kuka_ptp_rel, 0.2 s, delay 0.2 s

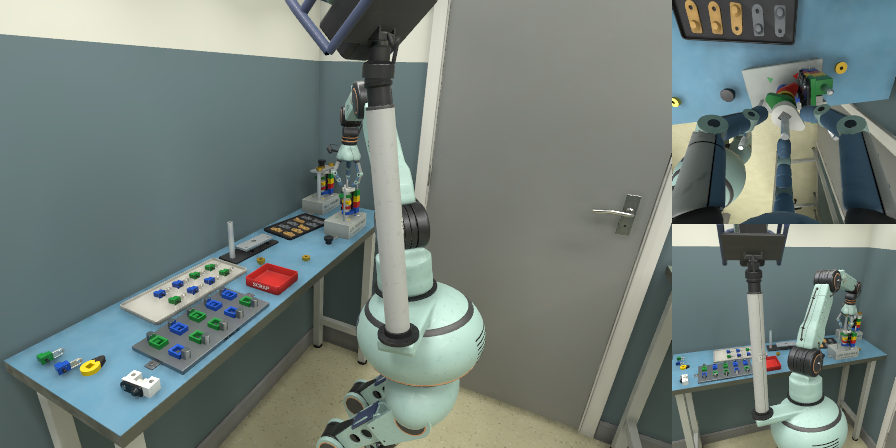R joints 54 26 79 9 70 71, 327 -440 203, 2 0 -100, -62 -78 -1, 43, tips 0 -29 146, 25 15 147, -25 15 146. Torso joints 244. Base. Camera -291 897 597, 41 -84 -36, -89 -45 3

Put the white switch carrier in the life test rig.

PTP_REL {A1 -1.45, A2 -3.48, A3 2.41, A4 -0.68, A5 0.89, A6 0.34}
GRIP(50.0)
